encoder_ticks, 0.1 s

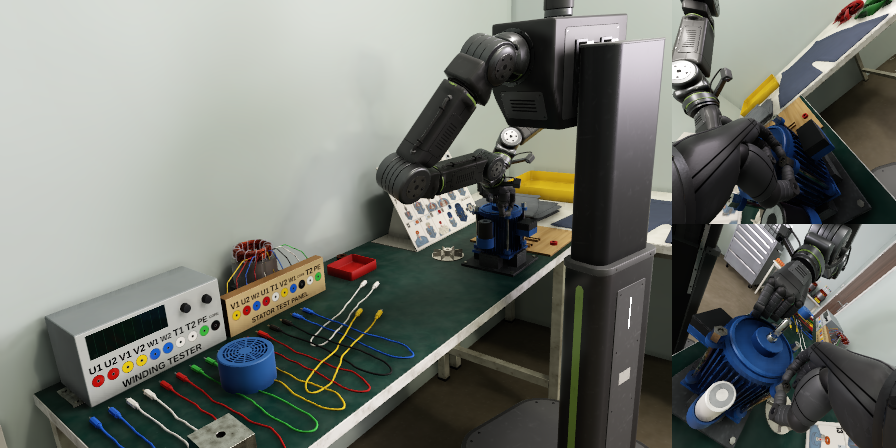R joints 64 50 -111 113 94 -28 -56, 312 -83 167, -2 10 -100, -21 97 10, 5, tips 14 27 90, 15 52 92, 6 37 62, -8 34 55, -18 32 50. L joints 18 42 -86 132 6 -50 22, 199 -12 166, 4 -10 -99, -32 94 -11, 4, tips 15 -27 90, 15 -52 91, 6 -36 62, -8 -34 55, -18 -32 50. Torso joints 871. Base. Camera -779 1151 627, 81 -50 -29, -55 -83 -8
2777,2613,786,3334,3120,1730,1409,5,14,27,90,15,52,92,6,37,62,-8,34,55,-18,32,50,2251,2520,1067,3544,2112,1479,2293,4,15,-27,90,15,-52,91,6,-36,62,-8,-34,55,-18,-32,50,871,0,0,2048

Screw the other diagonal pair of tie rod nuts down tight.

2771,2566,824,3265,3269,1588,1164,2,14,29,90,15,50,91,5,37,62,-8,34,56,-17,32,50,2233,2516,1078,3546,2087,1467,2314,1,15,-29,90,15,-48,92,6,-36,62,-8,-34,55,-18,-32,50,871,0,0,2048
